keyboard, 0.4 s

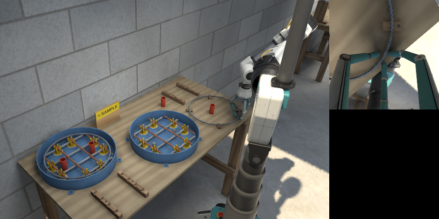R 480 1054 1452, -1 100 0, 89 0 -46, 27, tips 0 -20 199, 18 10 200, -17 10 199. Base. Camera 1073, 2 57 82, 100 -4 0

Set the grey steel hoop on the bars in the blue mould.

> a1 f4 w1
